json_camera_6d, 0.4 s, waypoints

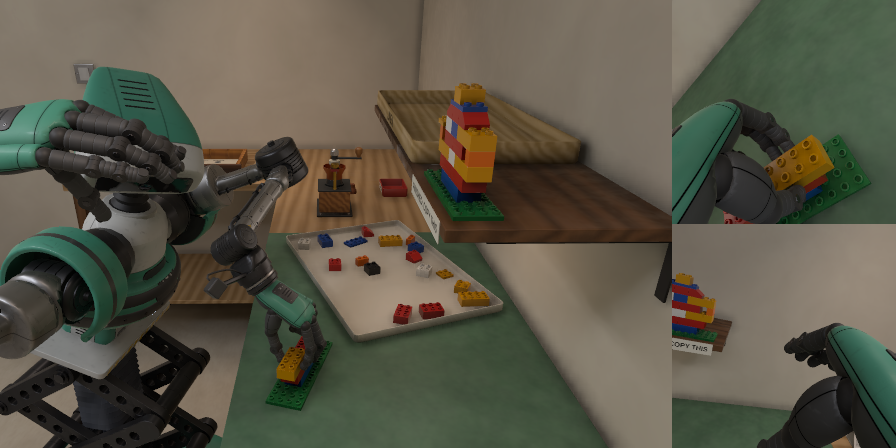R -194 -38 494, 64 54 55, 77 -43 -48, 96, tips 15 -12 123, 21 106 124, 4 106 125, -13 107 122, -28 104 102. L -74 232 893, 1 93 37, -95 -10 28, 29, tips 15 -25 124, 23 -70 125, 6 -69 125, -10 -43 56, -22 -42 51. Base. Camera 621, 1 -92 -39
{"right": {"position": [-0.194, -0.038, 0.494], "rotation": [0.020, -0.727, 0.687, 0.768, -0.428, -0.476], "gripper": 0.096, "thumb": [0.015, -0.012, 0.123], "index": [0.021, 0.106, 0.124], "middle": [0.004, 0.106, 0.125], "ring": [-0.013, 0.107, 0.122], "little": [-0.028, 0.104, 0.102]}, "left": {"position": [-0.074, 0.232, 0.893], "rotation": [-0.297, 0.356, -0.886, -0.955, -0.104, 0.278], "gripper": 0.029, "thumb": [0.015, -0.025, 0.124], "index": [0.023, -0.070, 0.125], "middle": [0.006, -0.069, 0.125], "ring": [-0.010, -0.043, 0.056], "little": [-0.022, -0.042, 0.051]}, "base": [0.000, 0.000, 0.000]}

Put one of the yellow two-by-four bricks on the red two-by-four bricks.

{"right": {"position": [-0.195, -0.039, 0.494], "rotation": [0.020, -0.725, 0.688, 0.767, -0.430, -0.476], "gripper": 0.096, "thumb": [0.015, -0.012, 0.123], "index": [0.021, 0.106, 0.124], "middle": [0.004, 0.106, 0.125], "ring": [-0.013, 0.107, 0.122], "little": [-0.028, 0.104, 0.102]}, "left": {"position": [-0.054, 0.190, 0.904], "rotation": [-0.207, 0.370, -0.906, -0.978, -0.072, 0.194], "gripper": 0.042, "thumb": [0.015, -0.018, 0.124], "index": [0.023, -0.074, 0.125], "middle": [0.006, -0.075, 0.125], "ring": [-0.010, -0.041, 0.060], "little": [-0.022, -0.040, 0.054]}, "base": [0.000, 0.000, 0.000]}
